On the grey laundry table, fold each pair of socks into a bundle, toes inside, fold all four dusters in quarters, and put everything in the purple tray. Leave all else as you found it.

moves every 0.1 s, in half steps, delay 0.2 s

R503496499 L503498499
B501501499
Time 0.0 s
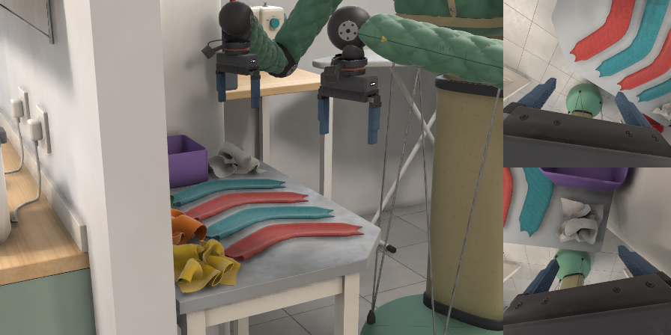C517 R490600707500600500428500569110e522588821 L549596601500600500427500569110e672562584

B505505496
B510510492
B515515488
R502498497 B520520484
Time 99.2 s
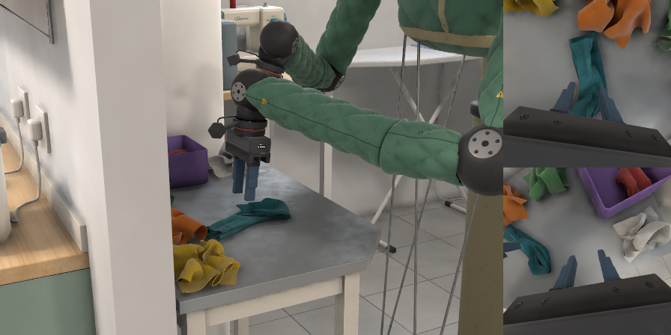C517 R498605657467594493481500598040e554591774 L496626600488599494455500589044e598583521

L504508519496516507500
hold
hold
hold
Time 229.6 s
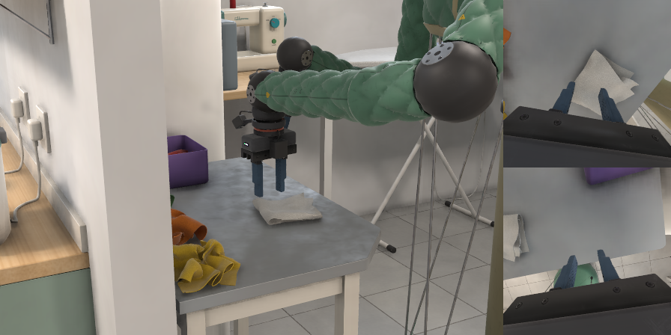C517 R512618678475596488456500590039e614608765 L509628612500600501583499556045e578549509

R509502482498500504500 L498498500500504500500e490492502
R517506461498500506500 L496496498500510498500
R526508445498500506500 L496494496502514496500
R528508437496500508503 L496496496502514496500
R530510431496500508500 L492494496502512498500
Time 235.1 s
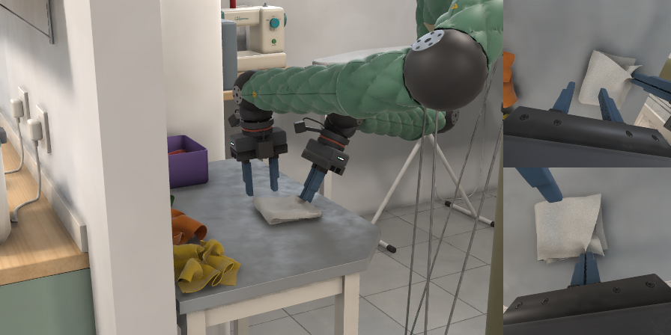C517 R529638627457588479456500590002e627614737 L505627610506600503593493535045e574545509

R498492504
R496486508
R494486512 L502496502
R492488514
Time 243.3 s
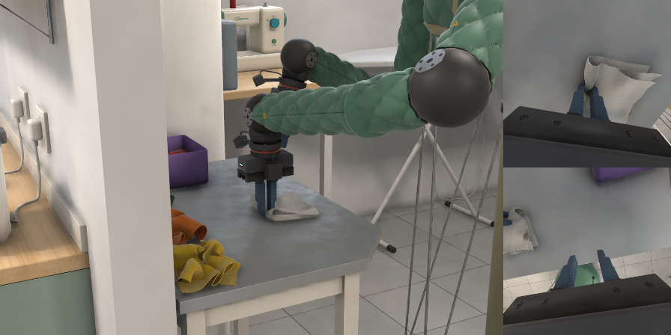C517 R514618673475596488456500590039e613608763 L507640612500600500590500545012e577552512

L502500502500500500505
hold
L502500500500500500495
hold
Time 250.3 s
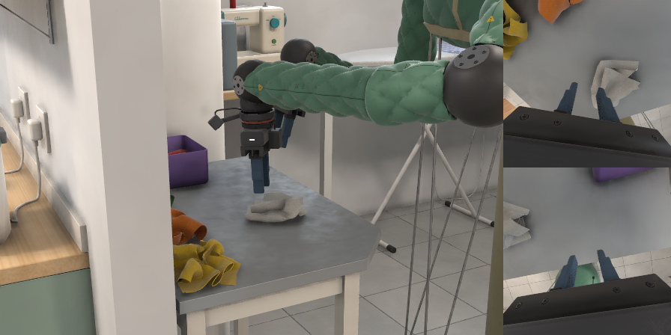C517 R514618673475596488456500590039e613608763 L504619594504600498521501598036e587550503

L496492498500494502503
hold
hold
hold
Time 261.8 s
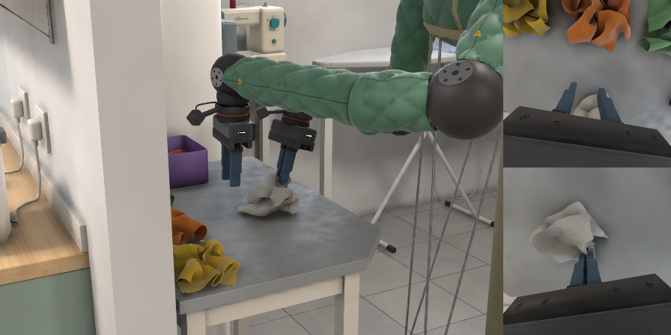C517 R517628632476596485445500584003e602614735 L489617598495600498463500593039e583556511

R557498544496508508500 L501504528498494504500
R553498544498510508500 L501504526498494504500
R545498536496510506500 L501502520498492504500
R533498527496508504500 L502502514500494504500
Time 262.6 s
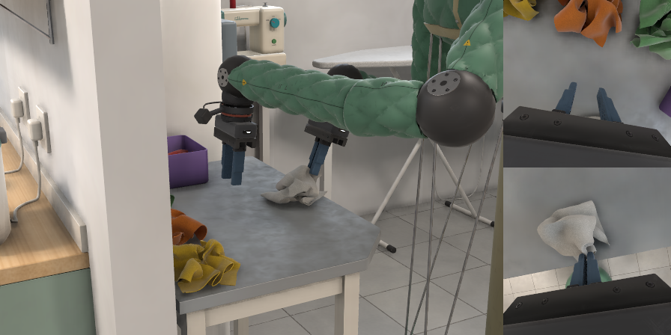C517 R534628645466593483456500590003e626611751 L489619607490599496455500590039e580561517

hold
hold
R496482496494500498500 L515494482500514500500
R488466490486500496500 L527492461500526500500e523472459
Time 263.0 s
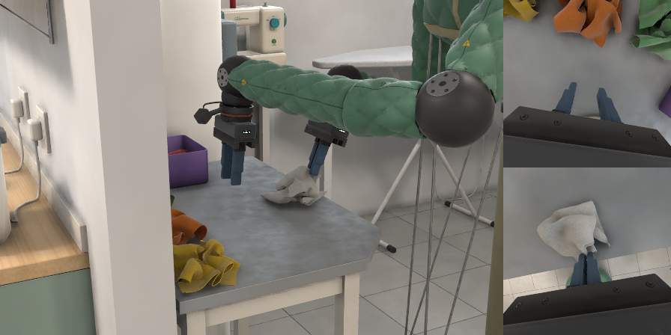C517 R534628645466593483456500590003e626611751 L489620606490599496455499590039e580561517

R483456483484500495500 L538490443500532502500e538464443
R481450481484500495500 L542490437500532502500e546464440
R477444479484500495500 L546490430500532502500
R475442479484502493500 L549488428500532502500
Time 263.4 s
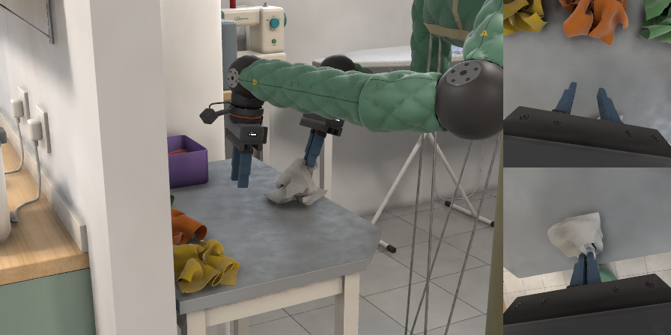C517 R531622643469592475456509589003e624612749 L495618598489599498473499596039e585556509

R477442479484502493500 L548490432498532502500
R477442479484500495500 L544490441498532502500
R477444477484500495500 L538490455500530502500
R477444475482500493500 L531492467500530502500
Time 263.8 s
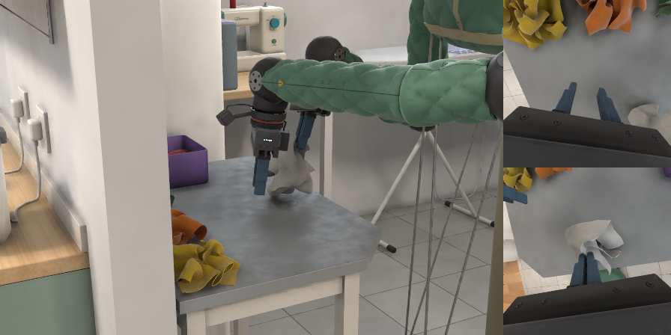C517 R526610638473590465457521588003e619614742 L505617582487599500497500600039e599548495

R477442473484500493500 L525496481502532502500
R477440471484500493500 L520498491502534504500e521474479
R475436467484502493500 L522498495504536506500
R477436465484502493500 L522496497504534506500
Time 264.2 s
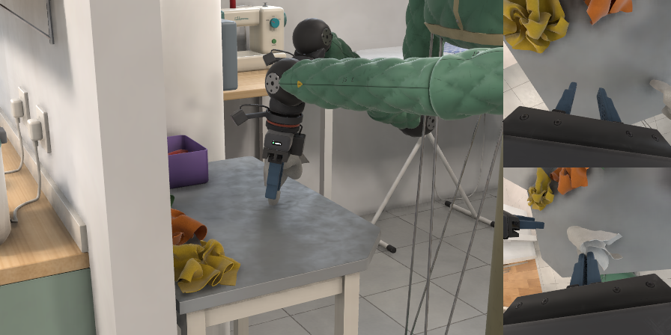C517 R520598631476586455458533585003e612615733 L511616576485599504520499598039e608542488

R477436467484500495500 L524496497504534506500
R477436467484500495500 L524496501504534506500
R477438467484500493500 L524498501504534506500
R477440467484500493500 L522498503504534504500
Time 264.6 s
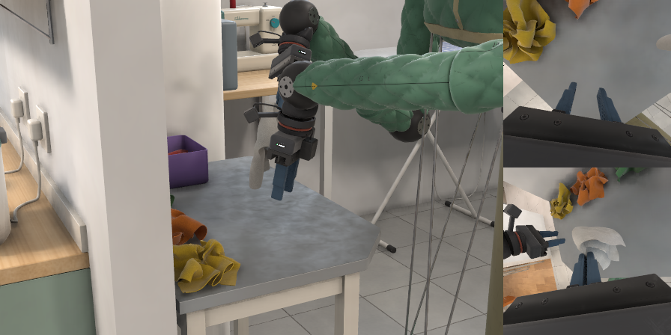C517 R515584624480581445460544580003e604615720 L515616574482598511545498589039e613537484

R481444469484500493500 L520496503504534504500
R481448471484502493500 L518496503504534506500
R483452475484502493500 L518498503504534506500
R487458478484500493500 L518498503504534506500
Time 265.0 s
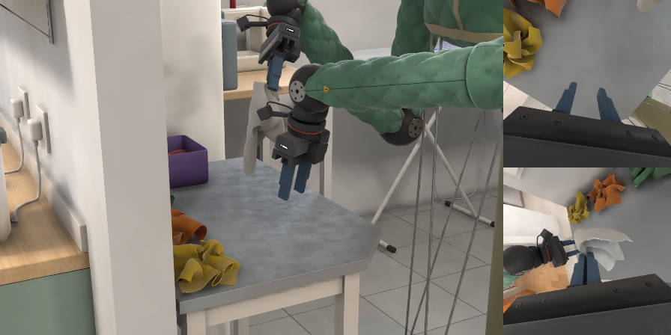C517 R510573616484576437463555575003e597614708 L520616574483597518566498575039e618534481

R489466484484500495500 L514496502504534506500
R492472488484502495500 L510496504504532506500
R496482494e499496472 L506496504502520504500
R500492500496500498500
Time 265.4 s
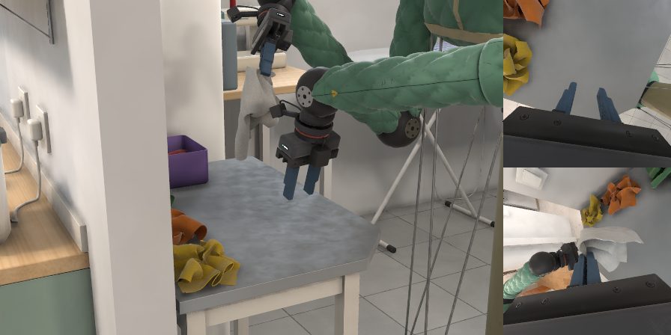C517 R507565612487570430466563569003e593613699 L522616574483595525581499558039e621531479

hold
R502498504
hold
hold
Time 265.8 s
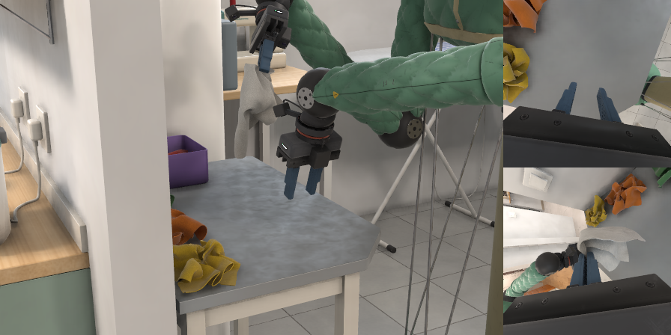C517 R506563610487567427467567567003e594612696 L523616574484595527586500551039e622530479

hold
hold
hold
hold
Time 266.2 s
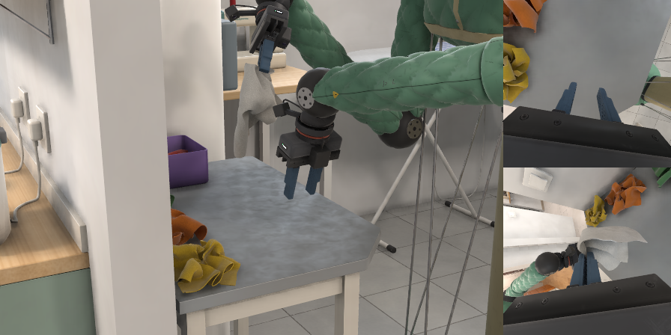C517 R506563611487567427467567567003e594612696 L523616574484595527586500551039e622530479

hold
hold
hold
hold
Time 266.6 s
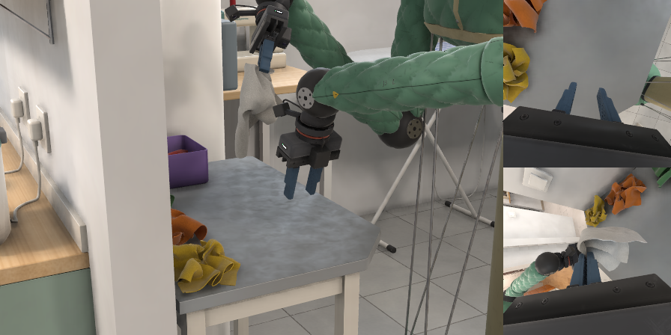C517 R506563611487567427467567567003e594612696 L523616574484595527586500551039e622530479

hold
hold
hold
hold
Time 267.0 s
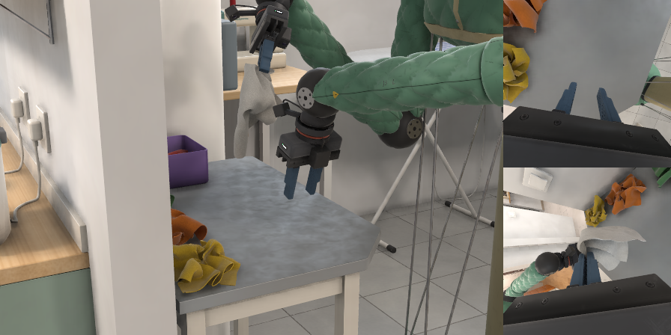C517 R506563611487567427467567567003e594612696 L523616574484595527586500551039e622530479

hold
hold
hold
hold
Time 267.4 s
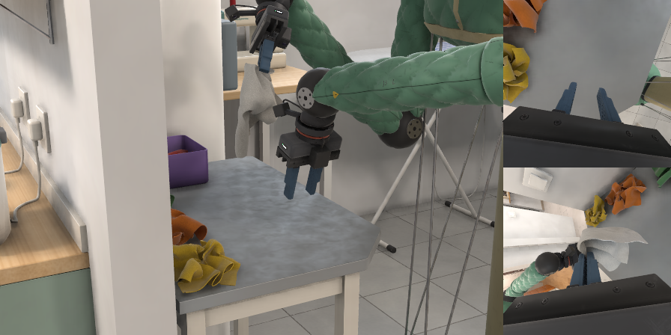C517 R506563611487567427467567567003e594612696 L523616574484595527586500551039e622530479

hold
hold
hold
hold
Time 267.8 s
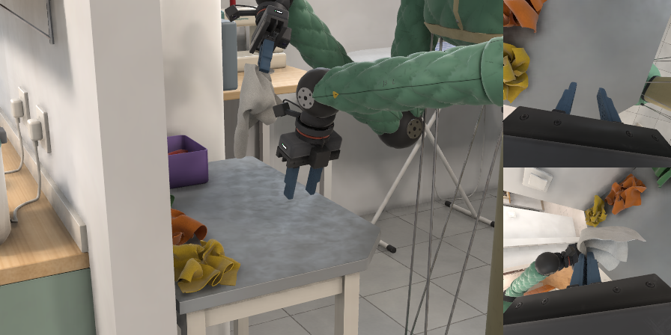C517 R506563611487567427467567567003e594612696 L523616574484595527586500551039e622530479

hold
hold
hold
hold
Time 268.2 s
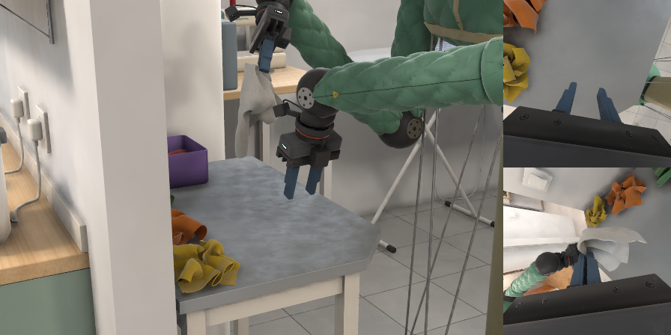C517 R506563611487567427467567567003e594612696 L523616574484595527586500551039e622530479

hold
hold
hold
hold
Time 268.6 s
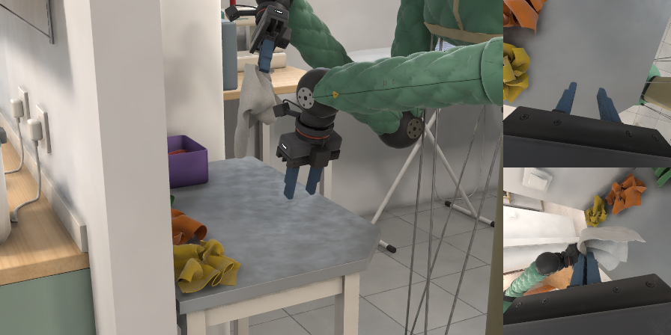C517 R506563611487567427467567567003e594612696 L523616574484595527586500551039e622530479

hold
hold
hold
hold
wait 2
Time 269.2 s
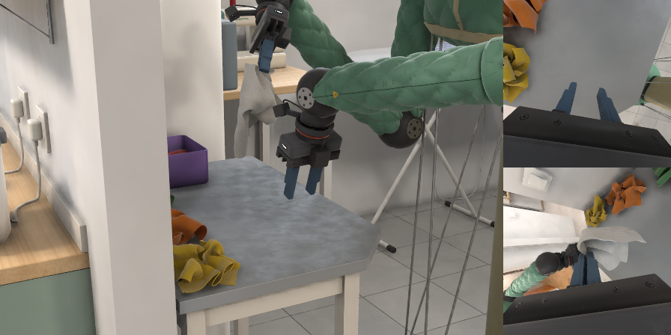C517 R506563611487567427467567567003e594612696 L523616574484595527586500551039e622530479

R498512488502498500500 L500498492498492498500
R497528474506498500500 L501498480496484496500e498492498
R495540462508498500500 L501498472494480496500
R496546456508498502500 L499496468494480496500
R494552452508498502500 L501498464496480496500
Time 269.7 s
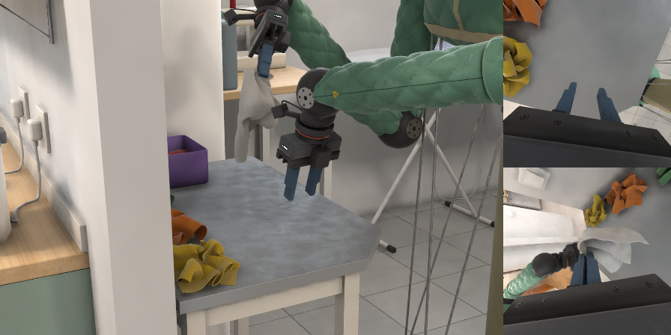C517 R506567608488569428467565568003e594612696 L523616572484596525583499556039e622529478

R494554452506498500500 L499496462496480496500
R494554456506498500500 L497496460494480496500
R493554462508498502500 L497496462494480496500
R495552472508498502500 L497498466494480496500
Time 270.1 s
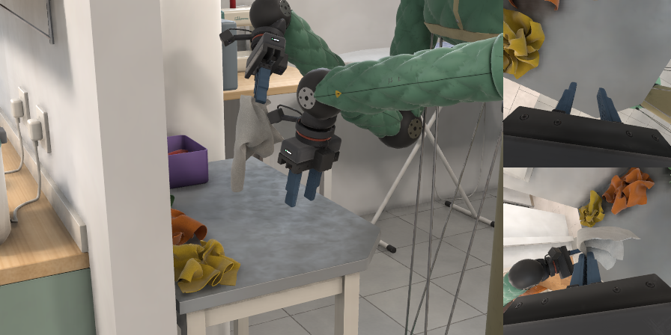C517 R504578597489573432465561571003e593612694 L523616564484597519574499567039e625527477

R499546484508498500500 L497498472494480496500
R504544498510498500500e498500500 L495496478494480496500
R508540510512498502500e498502506 L494496486496480496500
R511536518514498502500 L492496496498478496500
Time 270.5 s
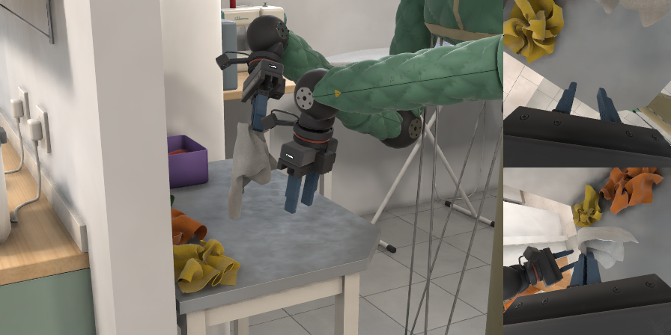C517 R503590590489577437463556574003e593612694 L522616556484598513563500578039e626526476

R513536526514498502500 L490498502498478498500
R517538535510498502500 L486500510498476500500
R521538541506500502500 L483500515500476500500
R522538549506500502500 L483500521500478498500
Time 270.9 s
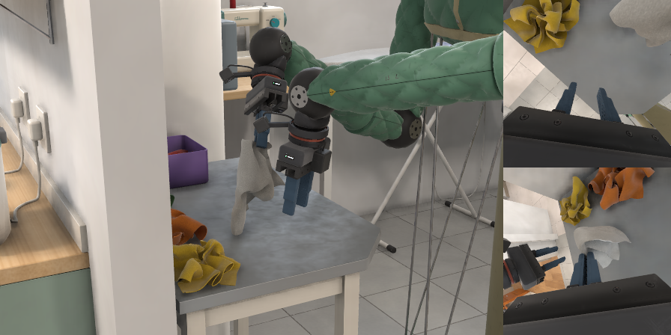C517 R505598592489582444461549578003e594613698 L520616554486598509551499586039e625528477

R524540559506500502500 L481500525500478498500e465518515
R526540567504500502500 L479500529498476500500
R528540573504500502500 L477500531498476500500
R527538575506500504500 L477500531500476498500
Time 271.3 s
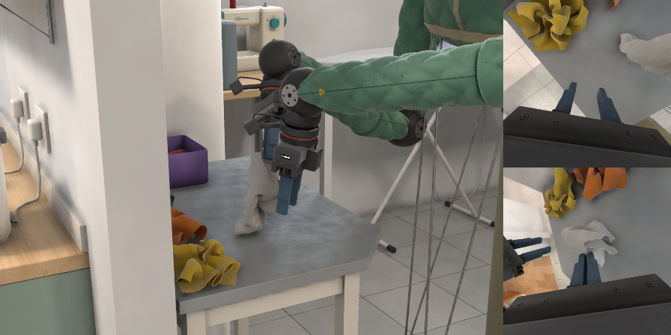C517 R509608603488585448460543581003e600615709 L516617558485599506534499594039e620531479

R527538575 L479502531500478498500
R528536571504500502500 L481502529500478500500
R528534571506500502500 L481502531500476500500
R524528563506500502500 L483500527498478500500
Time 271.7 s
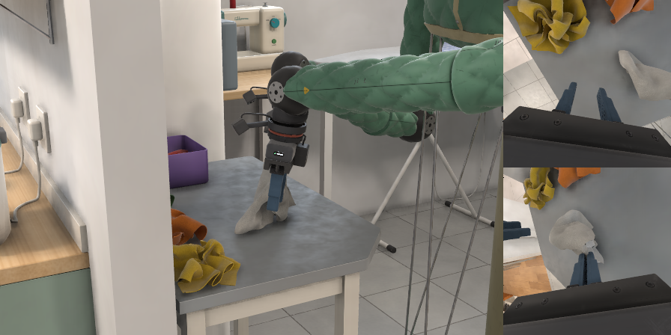C517 R514615616486586451459540582003e609616724 L511617563485599504519499598039e613536483

R522526559506500502500 L485500523498478498500
R518522549506500502500 L487500520500476498500
R513516536504500502500 L491498516500478500500
R507508520 L496498508500486500500
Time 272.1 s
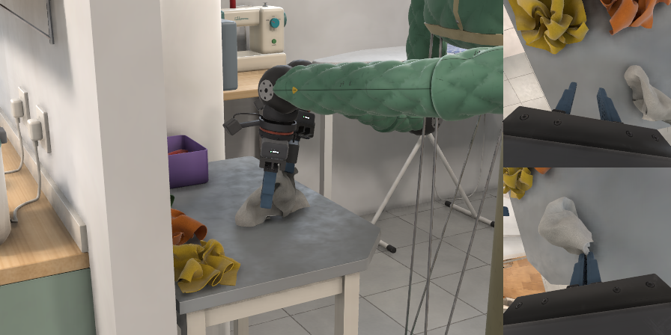C517 R520623632485588454459536584003e617615737 L507618569486599500500500600039e608541488

hold
R502498502
L502496502
hold
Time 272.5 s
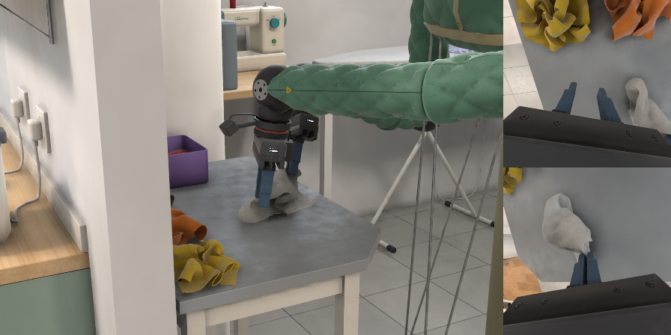C517 R522626636484588456458534584003e620614742 L505618571486599499489499599039e606543490

hold
L502496504
hold
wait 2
R502506506
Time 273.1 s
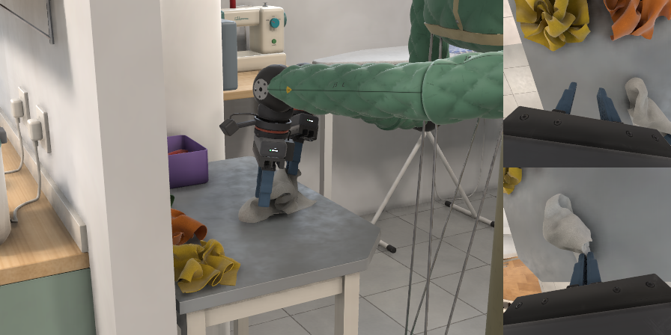C517 R522626636484588456458534584003e620614742 L505618571486599499489499599039e606543490

R502514510
R502516512
R502512512500500502515
R502506508
hold
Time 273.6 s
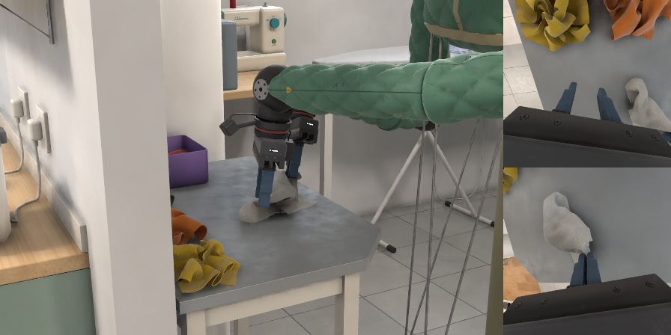C517 R522629638484588456458534584003e621613744 L505618571486599499489499599039e606543490

hold
R500498502500500500518
hold
hold
